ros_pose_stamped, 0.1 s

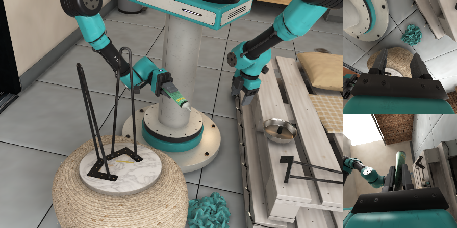R 310 172 523, 30 95 -6, 1 -6 -100, 14. L 160 391 530, -3 -10 -99, 42 90 -10, 57. Camera 1239 767 1221, -68 -43 -59, -58 81 9
right_pose: {position: {x: 0.3097, y: 0.1716, z: 0.5230}, orientation: {x: -0.720, y: 0.101, z: -0.112, w: 0.677}}
right_gripper: {position: 0.0142}
left_pose: {position: {x: 0.1603, y: 0.3908, z: 0.5298}, orientation: {x: -0.215, y: -0.975, z: 0.050, w: 0.003}}
left_gripper: {position: 0.0565}

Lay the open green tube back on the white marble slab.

right_pose: {position: {x: 0.3098, y: 0.1712, z: 0.5233}, orientation: {x: -0.719, y: 0.100, z: -0.112, w: 0.678}}
right_gripper: {position: 0.0113}
left_pose: {position: {x: 0.2043, y: 0.3560, z: 0.5548}, orientation: {x: -0.390, y: -0.919, z: 0.053, w: -0.007}}
